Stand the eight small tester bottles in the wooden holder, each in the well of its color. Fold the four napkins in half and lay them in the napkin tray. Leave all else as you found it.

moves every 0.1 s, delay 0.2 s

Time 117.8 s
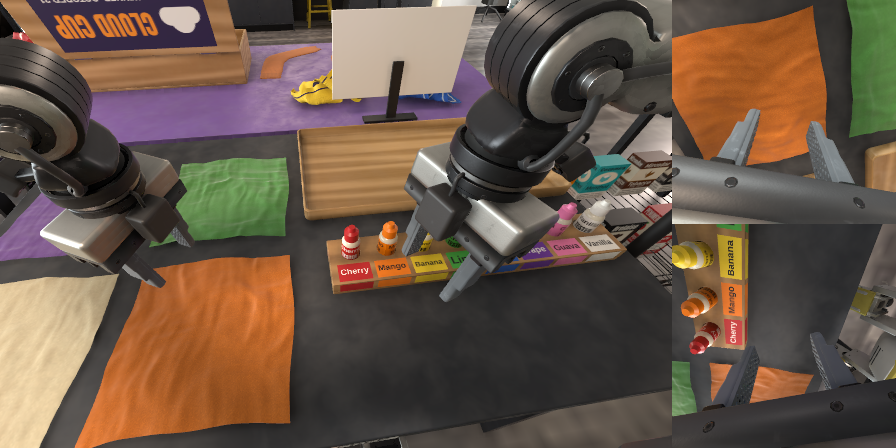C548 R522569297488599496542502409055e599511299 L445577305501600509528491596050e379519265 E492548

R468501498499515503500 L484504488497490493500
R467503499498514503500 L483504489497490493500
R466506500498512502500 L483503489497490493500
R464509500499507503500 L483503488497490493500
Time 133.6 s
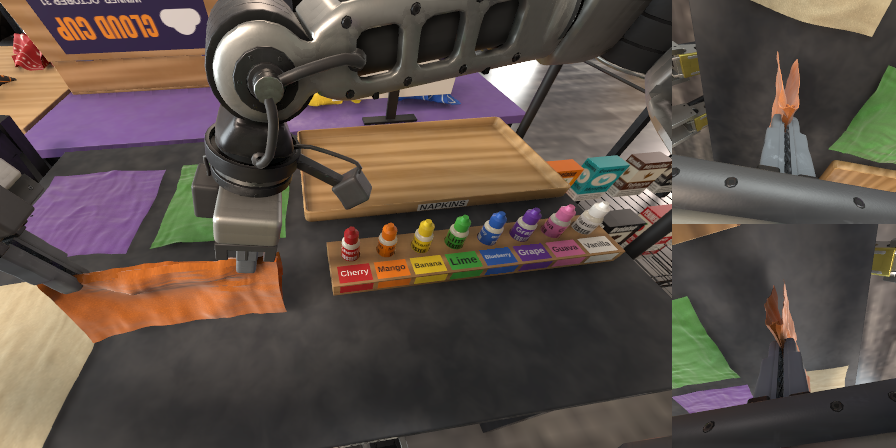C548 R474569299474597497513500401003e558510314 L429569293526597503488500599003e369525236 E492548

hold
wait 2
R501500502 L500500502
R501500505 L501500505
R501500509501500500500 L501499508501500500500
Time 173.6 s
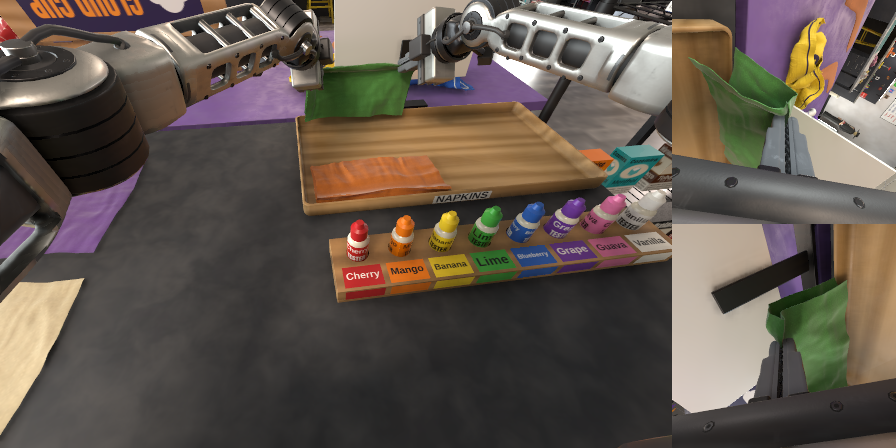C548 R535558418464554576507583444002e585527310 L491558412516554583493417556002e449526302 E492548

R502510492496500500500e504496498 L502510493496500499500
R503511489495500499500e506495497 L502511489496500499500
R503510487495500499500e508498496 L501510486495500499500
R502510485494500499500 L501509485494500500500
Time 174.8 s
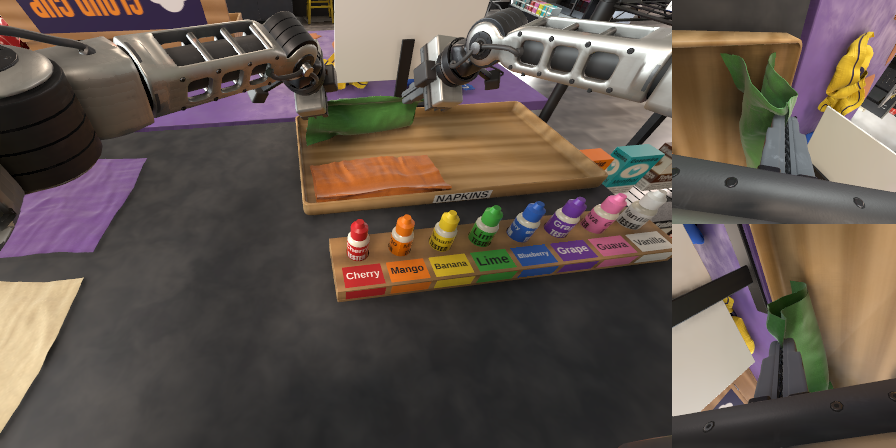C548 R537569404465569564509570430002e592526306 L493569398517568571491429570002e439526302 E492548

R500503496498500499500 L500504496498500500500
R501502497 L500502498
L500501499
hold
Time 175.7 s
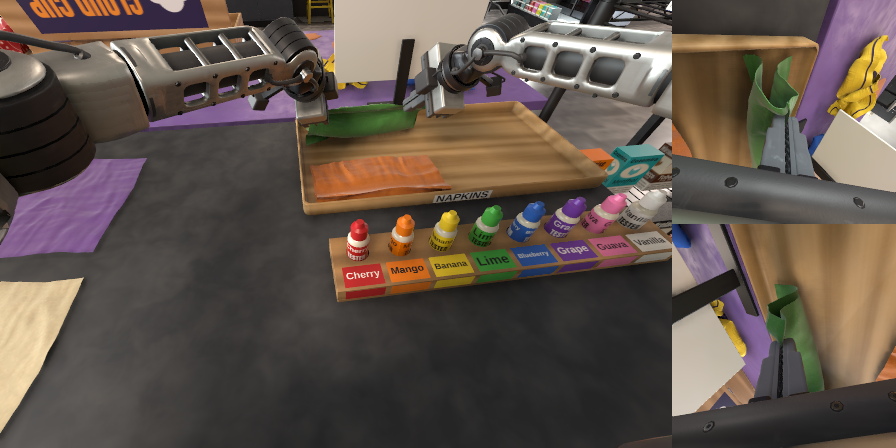C548 R538571401466571562510568428002e593526306 L493571396517571569491432573002e438527302 E492548

R499493506503500501500 L499493507503500501500
R499490508504500500500 L499491509504500501500
R499489509505500500500 L498490510505500501500
R499487511505500501500 L498489512506500501500
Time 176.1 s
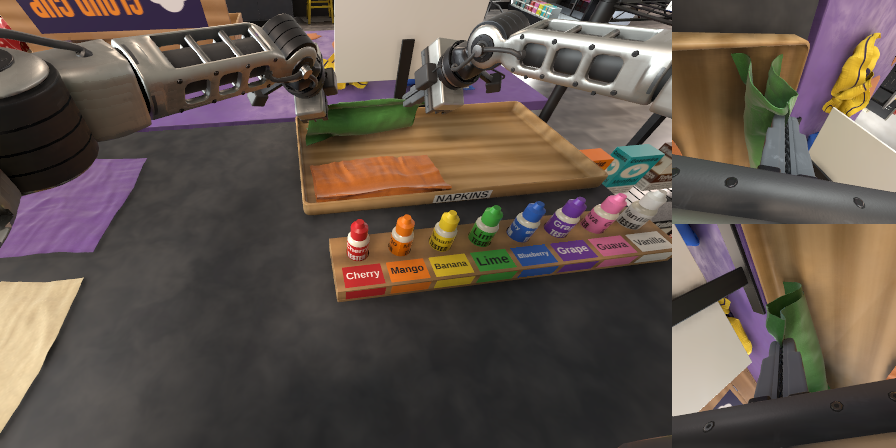C548 R537569404466568565509571430002e592525306 L493569398517568571491429570002e439526302 E492548

R499488512506500501500 L498489513506500501500
R499488512506500501500 L498491514506499501500
R499489511506500500500 L498492514506499501500
R499490511506500500500 L498494514507500501500
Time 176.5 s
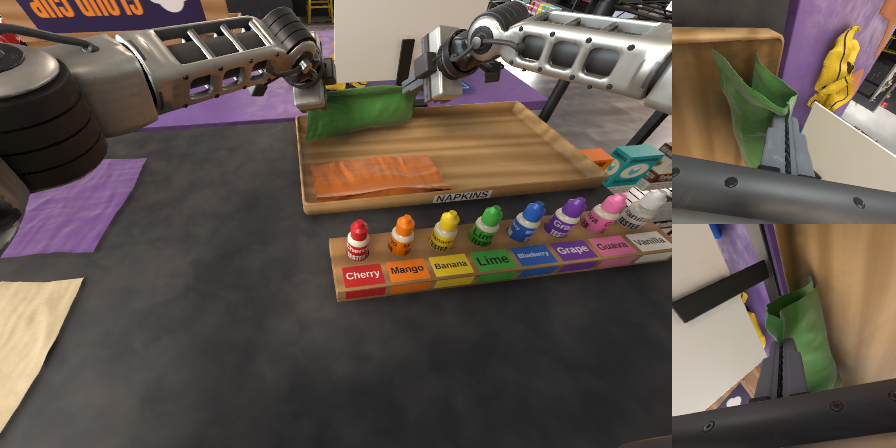C548 R537563409464562570508577436002e591525307 L492564404516562577492423564002e442526302 E492548

R498491511507500501500 L498495514507500501500
R499493511506501501500 L498496513506500501500
R500494510506501501500 L498496512505500501500
R499495508505500501500 L498497510505500501500
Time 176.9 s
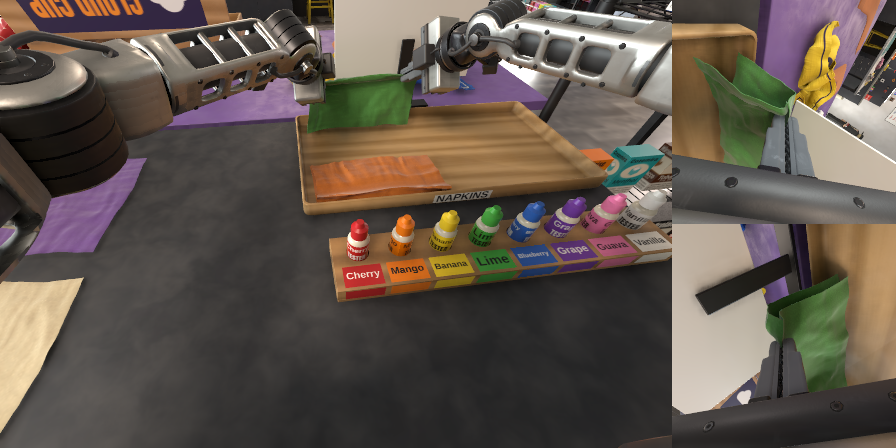C548 R536560413464555575507582443002e589526308 L491562410516555582493418556002e446527302 E492548

R499496507504500500500 L498497509504500500500
R500496505503500500500 L499498507503500500500
R500496504503500500500 L499498506503499500500
R501498503 L499499504
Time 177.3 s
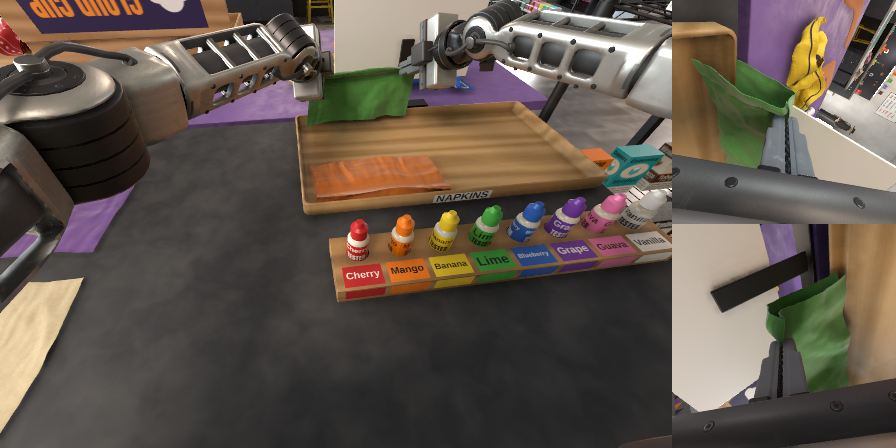C548 R535558416464550578507585449002e588526309 L491561413516550585494414551002e450529302 E492548

R500499502501500500500 L499500503
R500499501
hold
L500499500
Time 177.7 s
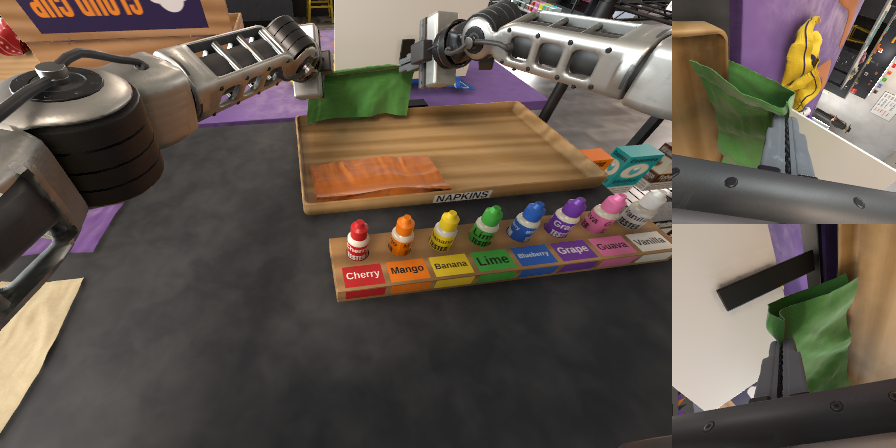C548 R535557417463549579507586450002e588526309 L491561415515549586493414550002e452530302 E492548

hold
hold
hold
hold
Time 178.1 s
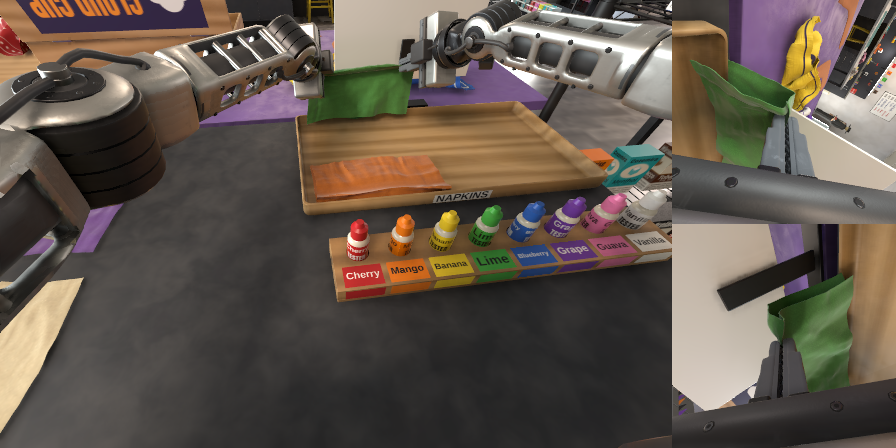C548 R535557417463549579507586450002e588526309 L491561415515549586493414550002e452530302 E492548

hold
R501501500 L500502500
R501503500 L500503499
R501506500 L500506499
R500508499499500500500 L499508498499500500500
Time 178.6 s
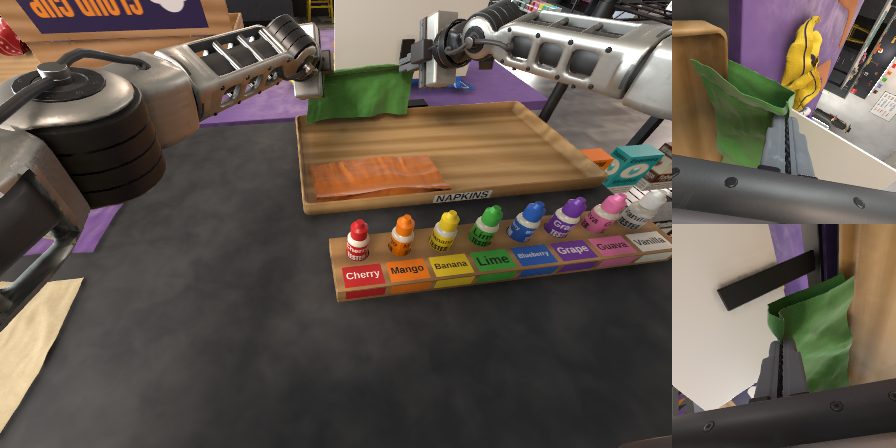C548 R536557417463549579507586450002e588527309 L491561415515549586493414550002e452530302 E492548

R501511497497501500500 L500511496498500500500
R501512494496501499500 L500511493497500500500
R501510491496500499500 L500509490495500500500
R502507489495500499500 L501506488494500499500
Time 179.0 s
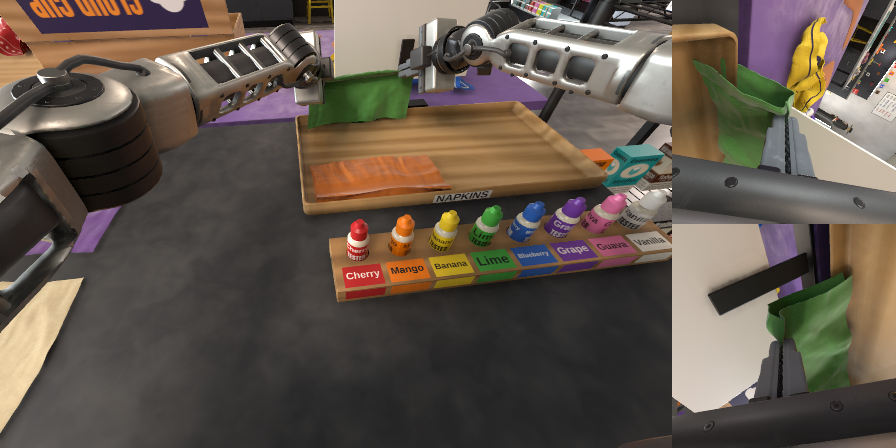C548 R536561416464551578506585448002e588528309 L491565413515550585493415552002e450531302 E492548

R502505488494500499500 L502504487494500499500
R502504488493500499500 L502503486494500499500
R502504487493500499500 L501502485493500499500
R502503487494500499500 L502502485493500500500
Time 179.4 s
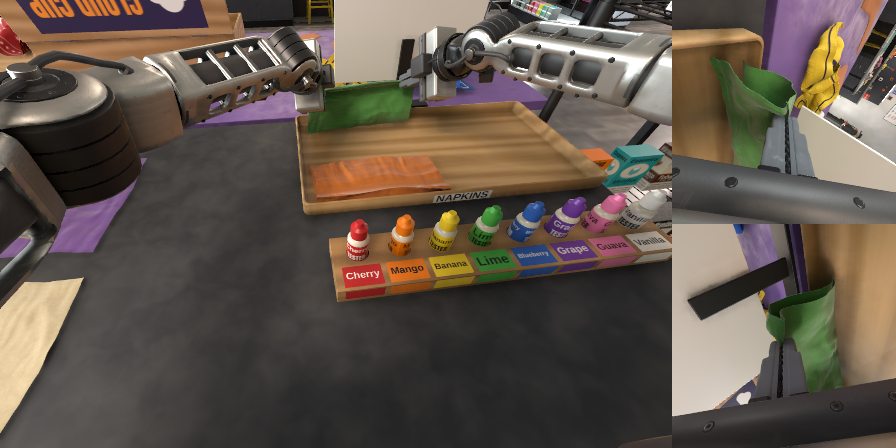C548 R536564412464557574508581441002e590527308 L492567408516557581493419558002e445529303 E492548

R502504487494500499500 L501503486494500500500
R502505487494500499500 L502503486494500499500
R502505488495500500500 L501503487495499499500
R502504490496500500500 L501502488495499500500
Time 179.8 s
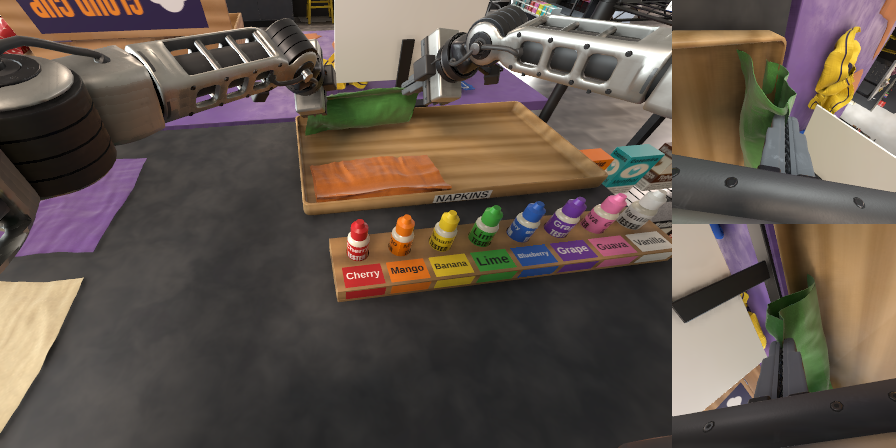C548 R537566406465564568509575434002e593526306 L492568402517564575492425566002e440527302 E492548

R501504492496500499500 L501502490496500500500
R501503493497500499500 L500501493497500500500
R501502495498500500500 L500501495498500500500
R501501497499500500500 L501501497
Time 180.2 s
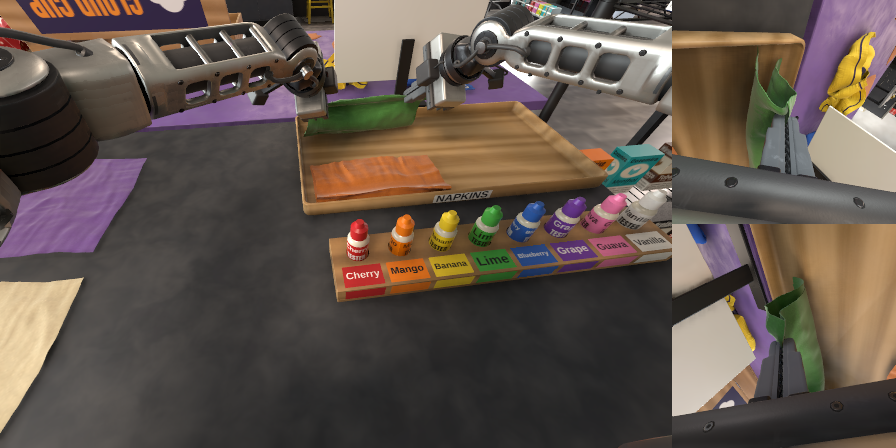C548 R537568402466568564509571430002e594525305 L493569397517568571491429570002e438526302 E492548

hold
hold
hold
hold
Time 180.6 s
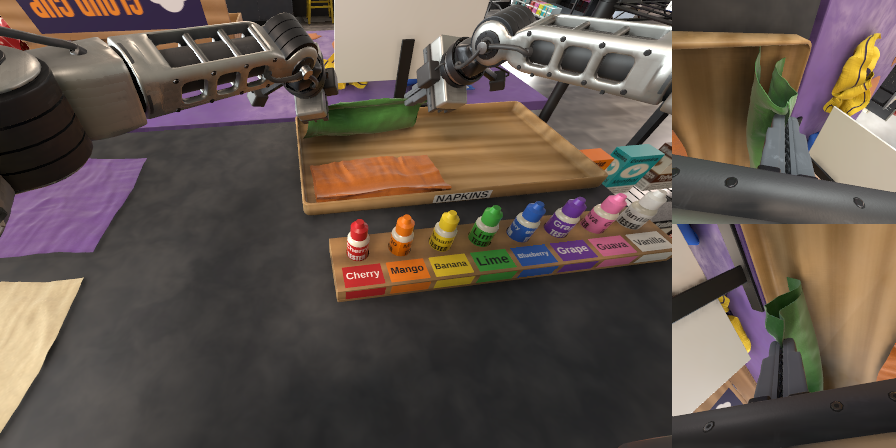C548 R538568401465569563509570429002e595525305 L493569396517569570491430571002e438526302 E492548

R500500499499500500500 L500500498499500500500
R501501497 L500501497
R501503495498500499500e501496499 L500502495498500499500
R502505493497500499500 L501503492497500499500
R501506490496500499500 L501504489496500500500
R502508487495500499500 L501505486495500500500
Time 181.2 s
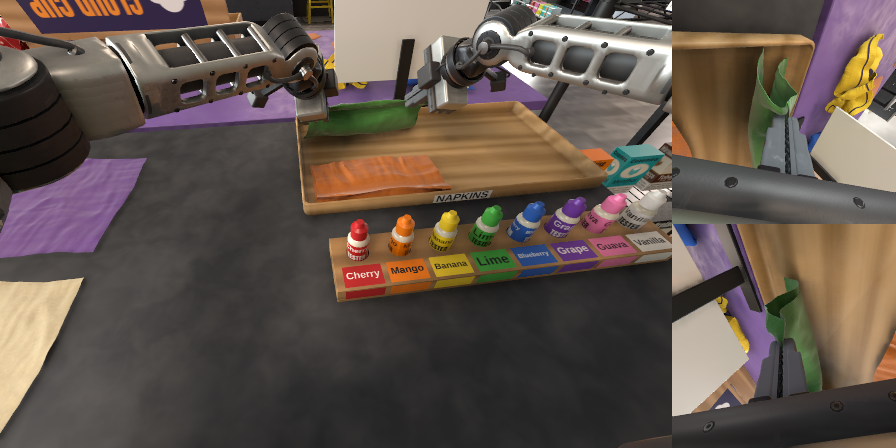C548 R538569399466571561510568427002e595524304 L493570394518571568490432573002e437526302 E492548

R502510487494500499500 L501507485495500499500
R502511487494500500500 L502509486495500499500
R502512488495500499500 L502511487495500500500
R502513489496500499500 L502512488495500500500
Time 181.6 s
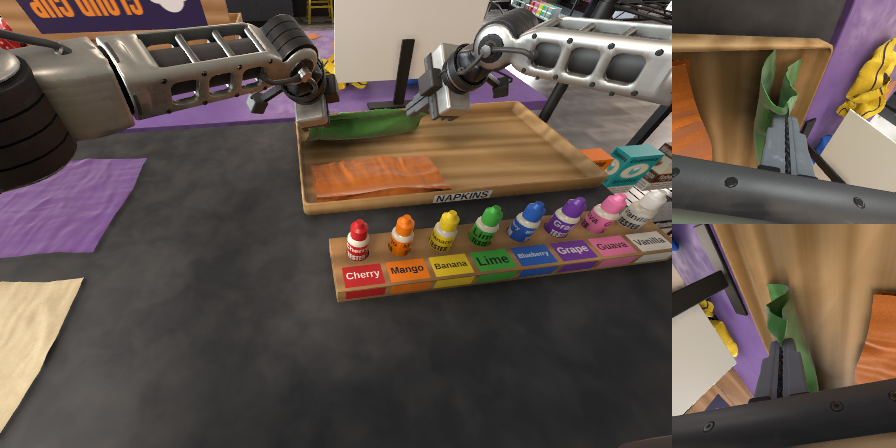C548 R538572394466575556510562423002e597525303 L494572389518575564490437577002e434526302 E492548

R502513490496501499500 L501513489495499500500
R502513490496501500500 L501513490496500499500
R502512492497500500500 L501512492497500500500
R501511494497500500500 L500511494497500500500
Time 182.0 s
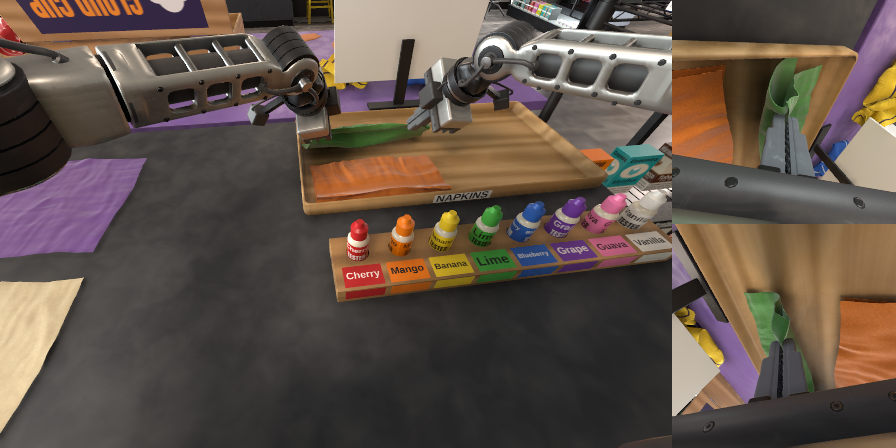C548 R539578389467579551510557418002e598526302 L495578383519579558490443581002e433527302 E492548

R501510496498500499500 L500510495497500500500e502500501
R500509497498500499500 L500509496
R500507497 L500507498499500500500
R501506498499500500500 L500507498
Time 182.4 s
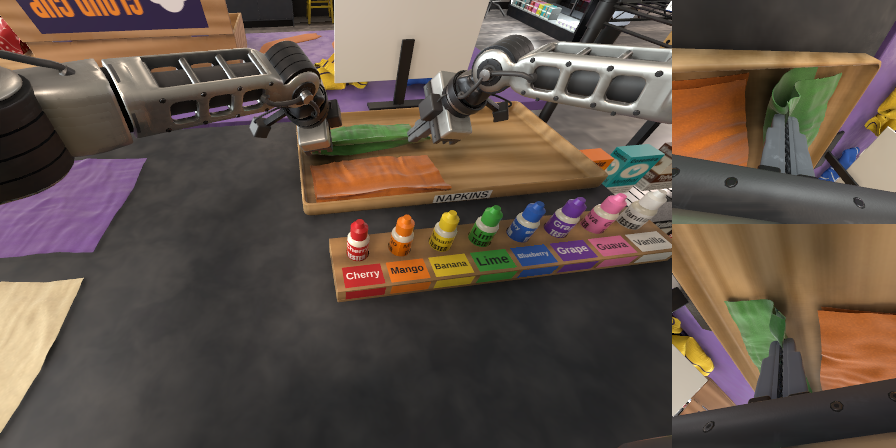C548 R539583387468581549511554417002e598527302 L495583381519581555490446583002e433528302 E492548

R501504499 L500504499499500500500
R500502499 L500503499
hold
hold
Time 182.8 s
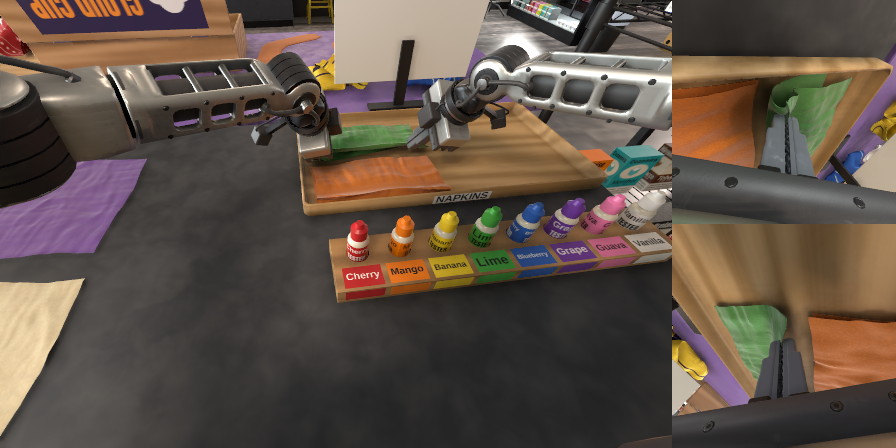C548 R539585386467582548511553416002e599528302 L495585381519582554490446584002e433529302 E492548

hold
R501500500499500500500 L500499499499500500500
R501500499 L500499497
R501500498499500499500 L501499495499500500500
R501500496498500499500 L501500494498499500500
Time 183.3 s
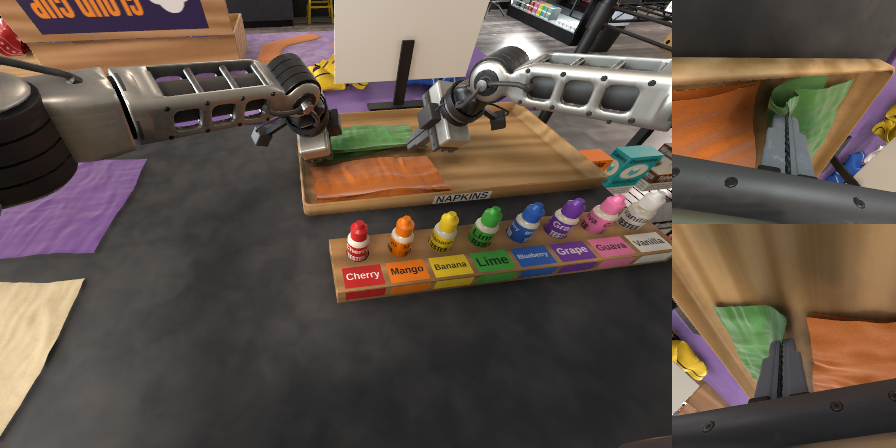C548 R540585386467582547511553416002e599528302 L495585380519582554490447584002e433529302 E492548

R502499495 L501499493
R502499495497500500500 L502499491498500500500
R502499495497500500500 L502499491497500500500
R502499496498500499500 L502499492497500499500
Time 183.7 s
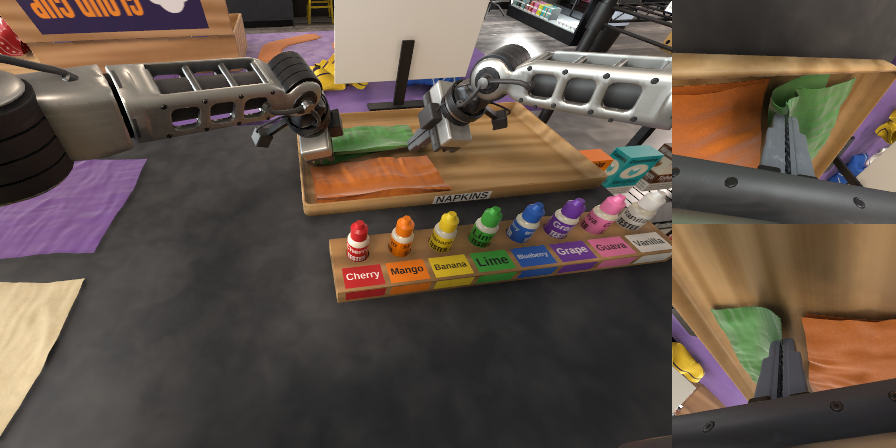C548 R540585384468583545511551415002e599527302 L496585377519583552489449585002e432529302 E492548

R502499496498500499500 L502499493
R502500497 L501499494498500500500
R502500498 L501500496
R501500499499500500500 L501500497
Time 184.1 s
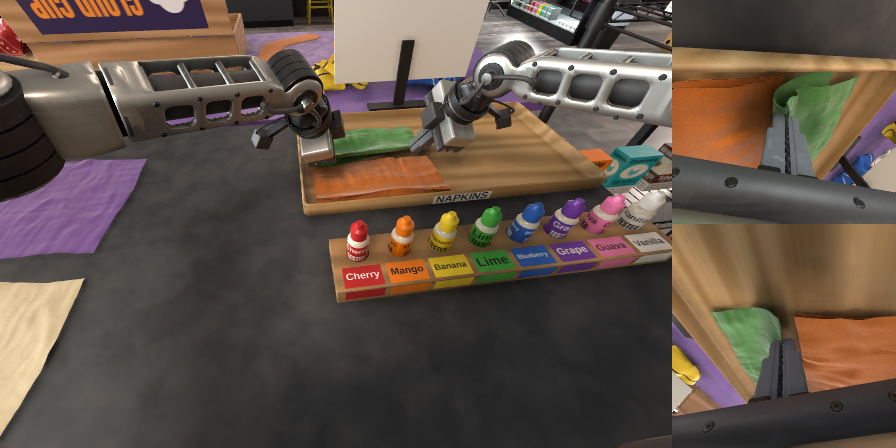C548 R541585383468585542512548413002e600527301 L497584374520584550489452587002e431528301 E492548

hold
R500500500
hold
hold
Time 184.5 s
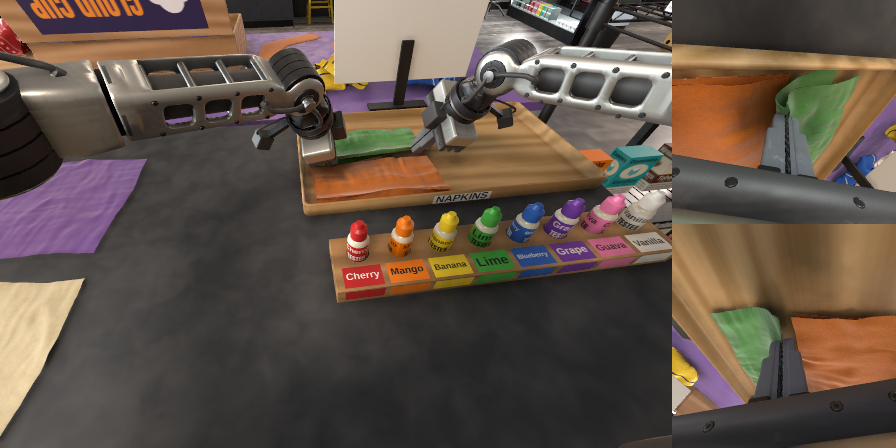C548 R541585382468585541512547412002e600527301 L497584373520585549489453587002e431528301 E492548

R500499501 L499499501
R500497502501500500500 L499497502501500500500
R500494503502500500500 L500494503502500500500
R500491504503501500500 L499492505502500501500
R500488505503501500500 L499489506503500501500
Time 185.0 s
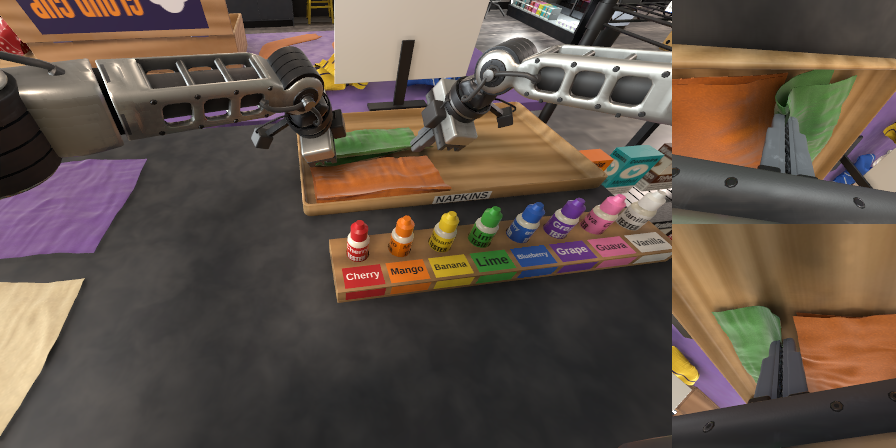C548 R541583383468585542512548413002e600527301 L497583374520584550489452587002e431527301 E492548

R500486506504500501500 L499487507504500501500
R500484508505500501500 L499484509505500501500
R499481510505500501500 L498481511506500501500
R498479511506500500500 L498479513507500501500
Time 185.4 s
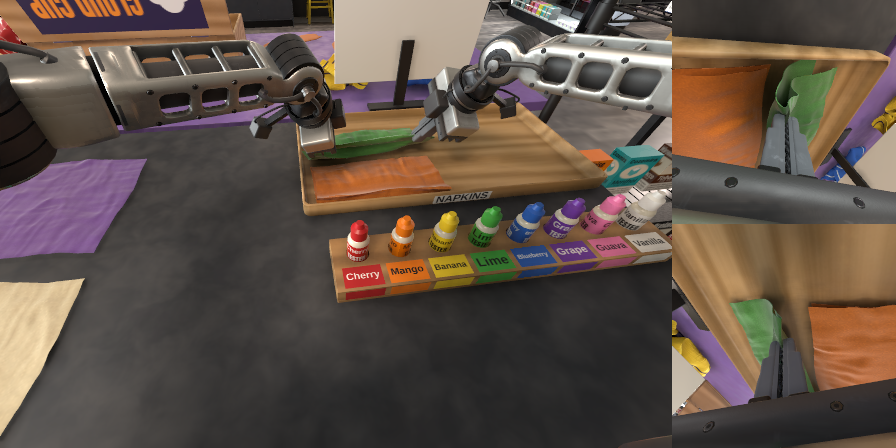C548 R541578385467582547511553416002e600525301 L497578377519582554490447584002e431525301 E492548

R498478512507500500500 L497479515507500501500
R498478514508500501500 L498479518508500501500
R498478517509500501500 L498481520509500501500
R498479518509500501500e496493502 L497482521509499501500
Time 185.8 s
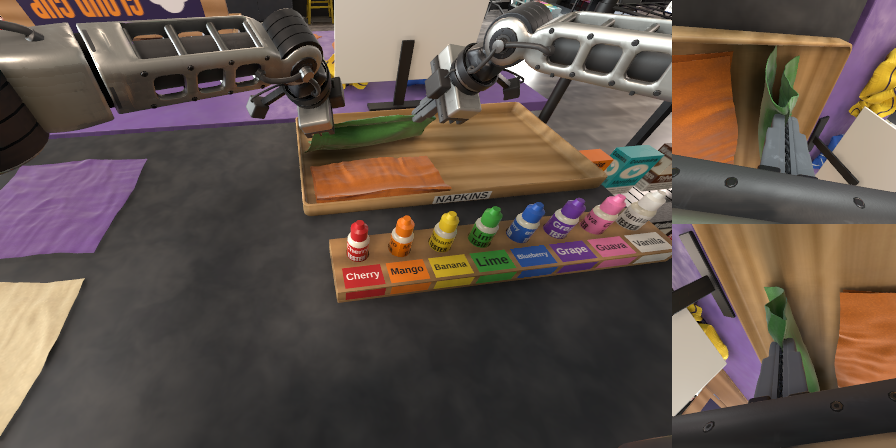C548 R540568391467576555510561421002e599523301 L496569383518576563491438578002e432522301 E492548

R498480519509500501500 L497482521509500501500
R497480520509500501500 L497482521509500501500
R497481520509500502500 L497483522509500501500
R498484519510500501500 L497486522509500501500
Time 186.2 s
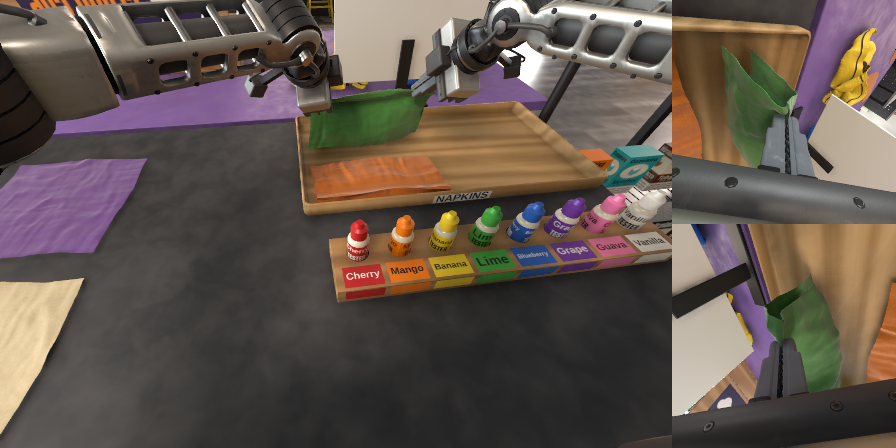C548 R539560399465568565509571430002e597521303 L495561392517567572491428569002e435521302 E492548

R498488518510500501500 L497489521510500501500
R498491517510501502500 L497494520510501501500
R498495516510501502500 L497497520510501501500
R498498516510500501500 L497500520510501501500
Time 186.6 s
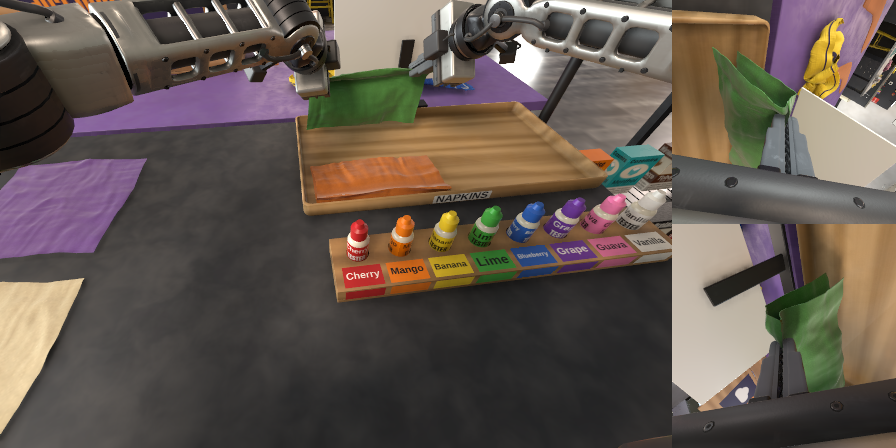C548 R538554406464558573508580441002e595522304 L493556401517557580493419559002e438521302 E492548

R498500516509500501500 L498500520510501501500
R498499516509500501500 L497500519509501500500
R499498515509500501500 L498500518509501500500
R499499513509500501500 L497500517509501500500
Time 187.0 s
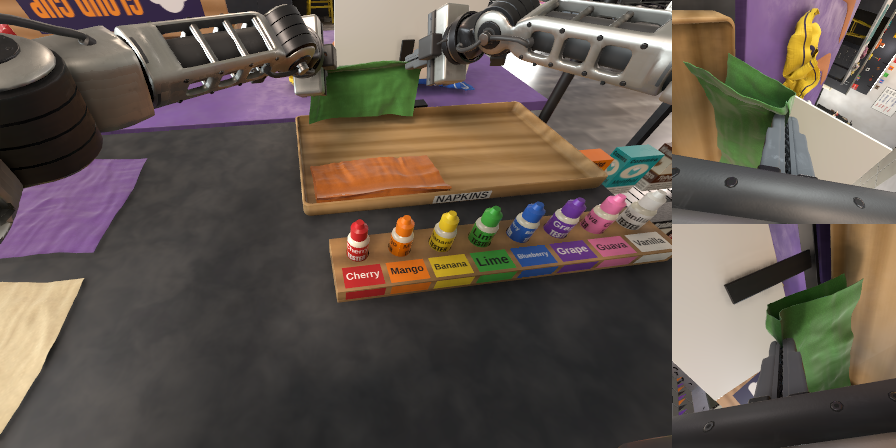C548 R537553413463546581506588452002e593525306 L493556410518546587494412547002e442525302 E492548

R499500512508500501500 L498500516508501501500
R499500510507500501500 L498500514507501501500
R499500509506501501500 L499501511506500500500
R499502507505501501500 L499504508505500500500
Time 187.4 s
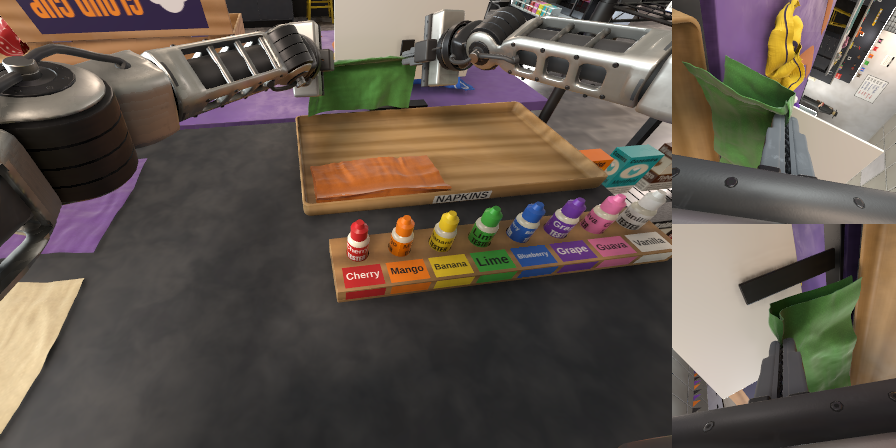C548 R536553418463536585505593463002e590528308 L492556417519535592496407537002e448530302 E492548

R499505505503500501500 L499506505
R500507503 L499508503
R500508501 L499508501
R500507500 L500507500
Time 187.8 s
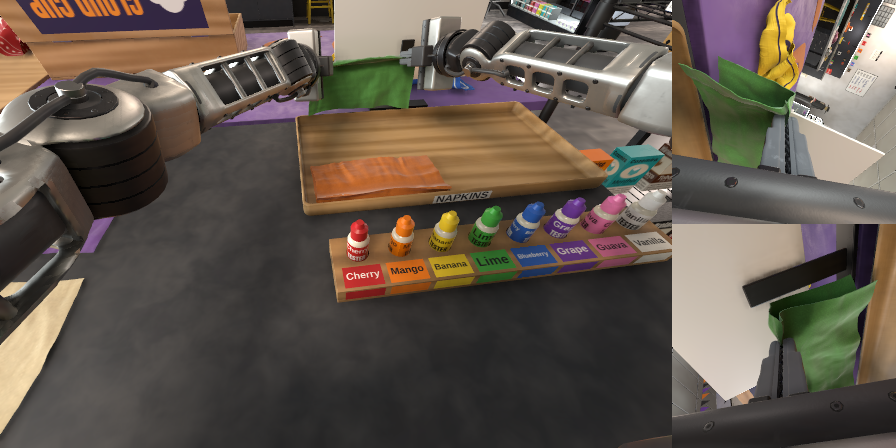C548 R536555420462532587504594467002e589530308 L491559419519531593496406533002e453533302 E492548

R501506500 L500506500
R500505500 L500505500
hold
R500501500 L499501501
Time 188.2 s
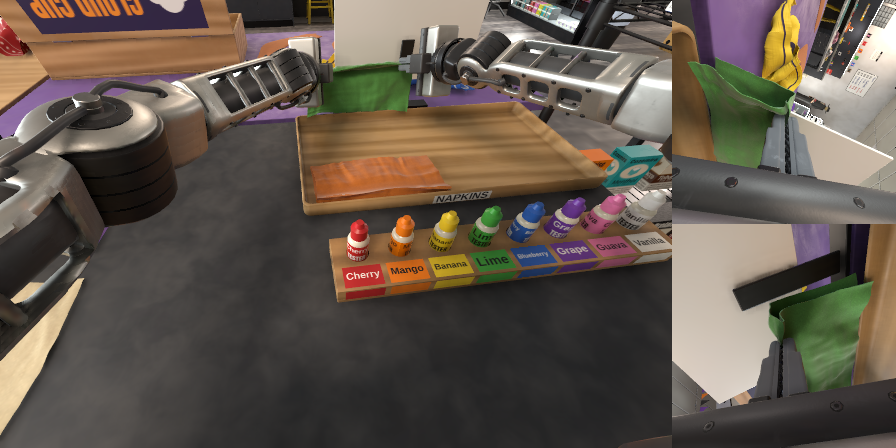C548 R536558421462532587504594467002e588532308 L491561419519531593496406533002e454535302 E492548

hold
hold
L500500500
hold
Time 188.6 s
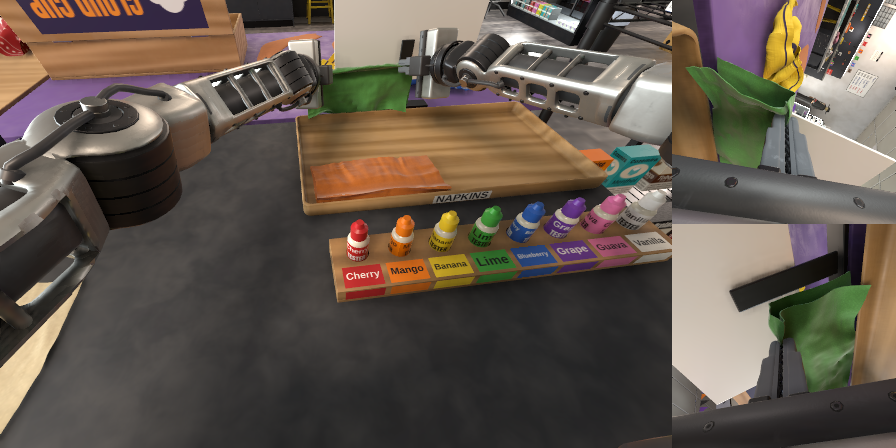C548 R536558420462532587504594467002e588532308 L491562419519531593496406533002e454535301 E492548

hold
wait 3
R500501500 L500501499
R501502498 L500502498
R501505496498500499500 L500504496498500500500
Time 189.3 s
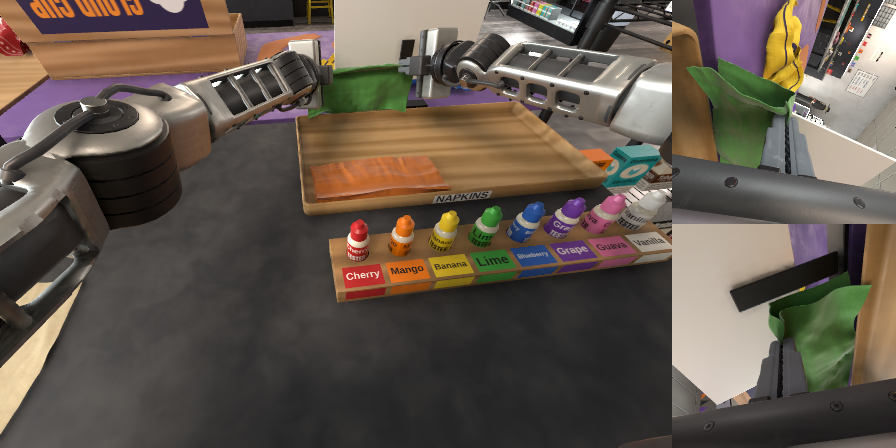C548 R536558421462532587504594467002e588532308 L491562419519531593496406533002e454535302 E492548

R501507495497500499500 L500506494497500500500
R501508494496500499500 L500508493496500500500
R501508494495500500500 L501508492495500499500
R502506494495500499500 L502506492495499499500
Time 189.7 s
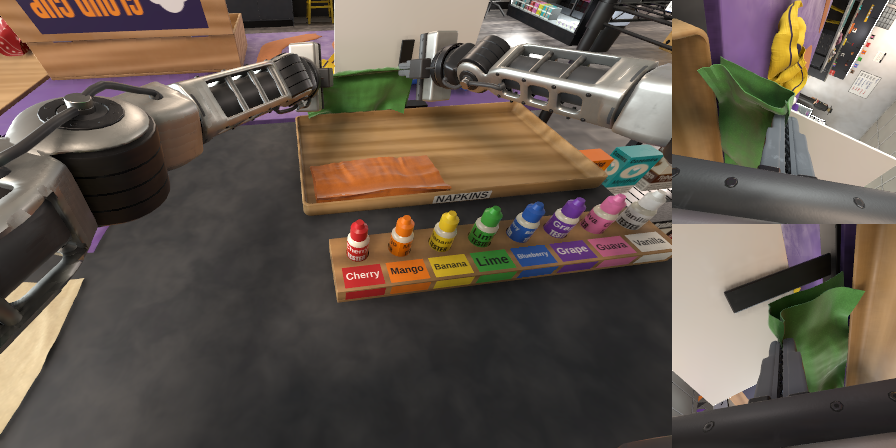C548 R536560419463535586505593464002e590532308 L491564417519534592496407535002e450535302 E492548

R501504493494500499500e502491500 L500504492494499500500
R501504493494500499500e502491500 L500503492494499500500
R501503494494500499500e501492499 L501502492494499500500e495496500
R502504494494501499500 L501502492494499499500e494493499
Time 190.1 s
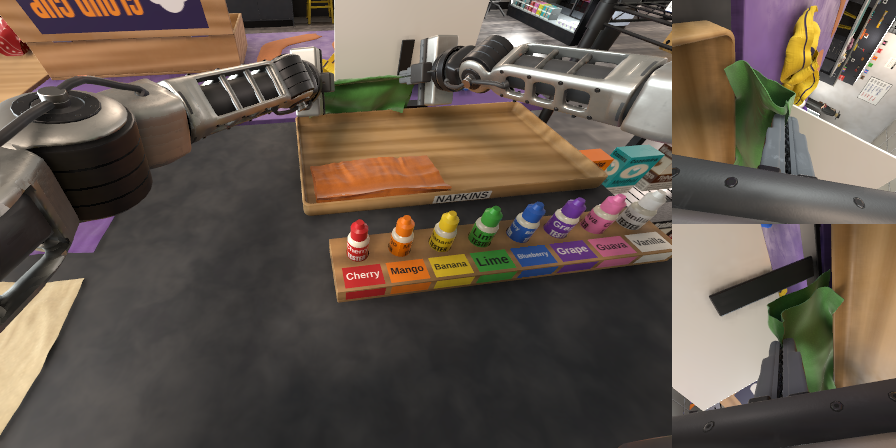C548 R536563416463542583506590457002e591529307 L492566414519541589495410543002e446533302 E492548

R501502494495501499500 L501502491494499499500e494494501
R501502493495500499500 L500502491494499500500e494495500
R501502493494500499500 L501502491494500500500
R501501492494500500500 L501500492495500500500
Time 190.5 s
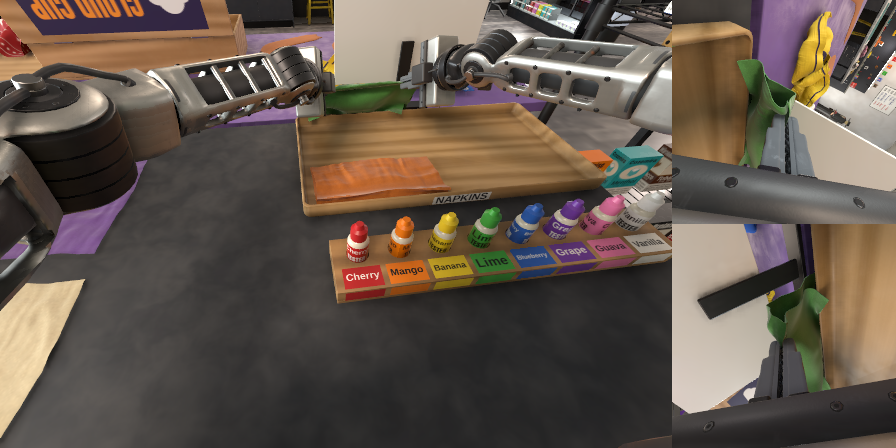C548 R537564413464549580507586450002e591528307 L492567410518548586493414550002e444530303 E492548

R501502492494500499500 L501501491494499500500
R502502493494500499500 L502501491494499500500
R501502492494500499500 L501501491494499500500
R501503492495500500500 L501501492494499500500
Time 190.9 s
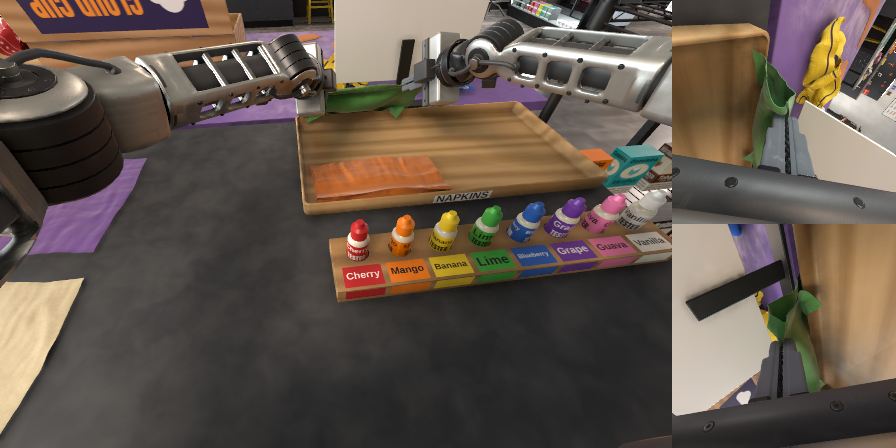C548 R537565410464556575507582443002e592526306 L493567406518555581493418557002e443529303 E492548

R501502492495500499500 L501500491494499500500
R502502492494500499500 L501501490494499500500
R501502491494500499500 L500502490495499500500
R501503491495500499500 L501503490495500499500
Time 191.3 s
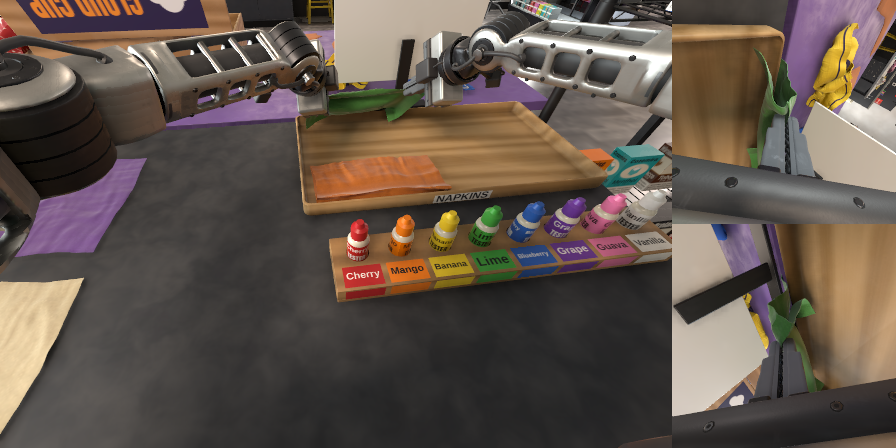C548 R538566407465562570508577436002e593525306 L493567403517562576492424564002e442527302 E492548

R502504491495500499500 L501502490495500499500
R502504492496500500500 L501502491496500500500
R502503494497500500500 L501502493497500500500
R501502496 L500501495498500500500
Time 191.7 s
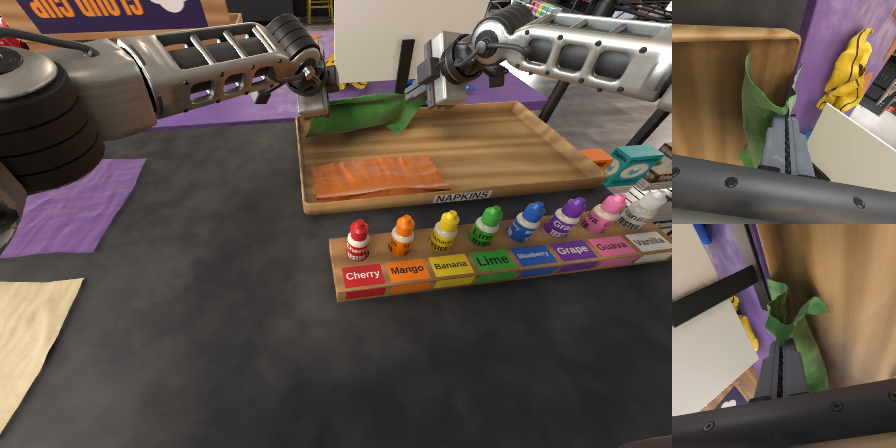C548 R538567403465568565509571430002e594525305 L494569398517568571491429570002e440526302 E492548

R500501497499500499500 L499501497
L500500498499500500500
R500500500499500500500
L500500500
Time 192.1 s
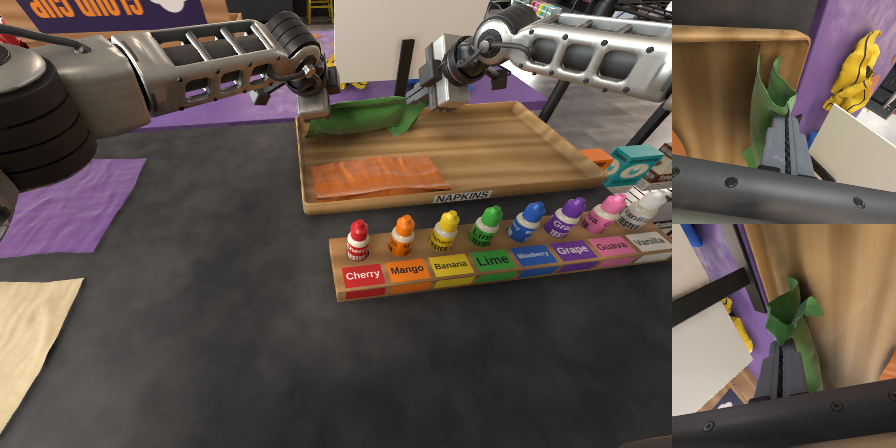C548 R539568401466569564509570429002e595524305 L494569396517569570491430571002e439526302 E492548

hold
hold
R500499500 L500499500
R500497500501500500500 L500497501
R500494501e501494498 L500494501501500500500
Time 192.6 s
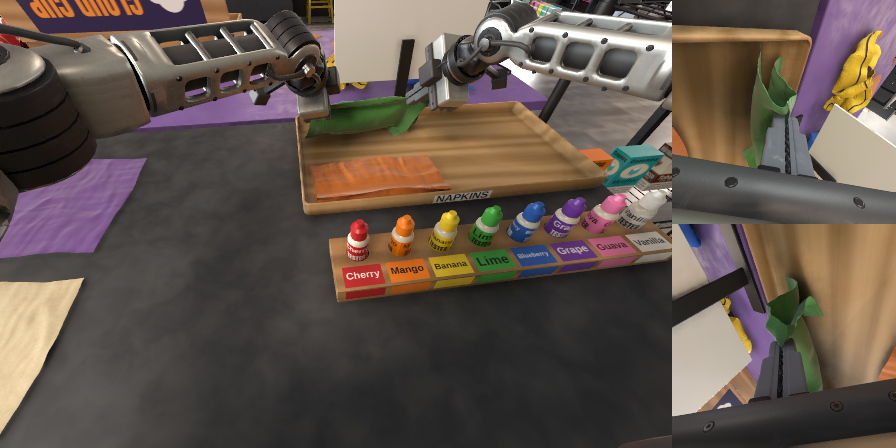C548 R538568401466570563509569428002e594525305 L494569396517569570491430571002e439526302 E492548

R501492501501500500500 L500491501502500500500
R500489502501500500500 L499489501
R500488502502500500500 L499487502502499500500
R499485503 L497485503503499501500
